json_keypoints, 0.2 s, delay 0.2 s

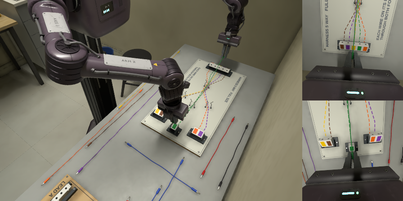R 523 -118 109, 4 17 -98, 100 -2 4, 6. L 528 441 110, 4 -18 -98, -100 0 -4, 6. Base. Camera 735 -578 772, -39 55 -74, 82 57 -1
{"right": {"points": [517.9, -138.8, 227.5, 510.0, -117.6, 108.9, 536.2, -118.1, 110.0]}, "left": {"points": [522.8, 463.3, 227.8, 514.8, 441.5, 109.3, 540.9, 441.5, 110.5]}, "base": [0.0, 0.0, 0.000]}

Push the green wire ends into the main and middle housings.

{"right": {"points": [521.3, -121.8, 212.3, 513.2, -75.3, 101.6, 533.2, -75.4, 101.8]}, "left": {"points": [508.7, 444.8, 212.6, 500.9, 397.6, 102.1, 520.9, 397.5, 102.5]}, "base": [-0.2, 0.1, 0.000]}
